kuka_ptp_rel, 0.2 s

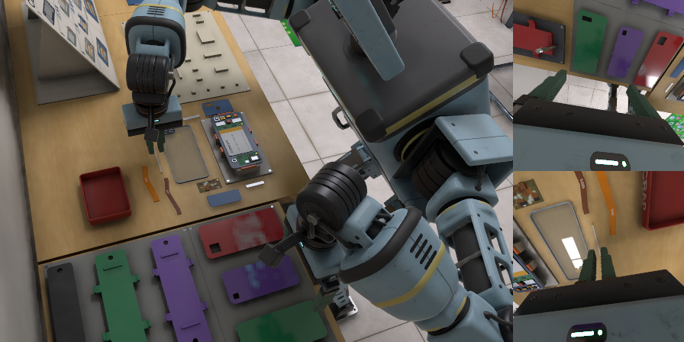R joints 131 25 -93 92 -83 90 -22, 537 -92 36, 0 -1 -100, 100 -1 0, 10. L joints 135 69 -73 123 110 -111 58, 391 327 152, 0 0 -100, 0 -100 0, 110. Torso joints 318. Base. Camera 654 612 867, -29 -55 -79, -93 35 9

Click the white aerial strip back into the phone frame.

R: PTP_REL {A1 -1.42, A2 -0.06, A3 -0.54, A4 -0.23, A5 -0.85, A6 -0.89, A7 -0.22}
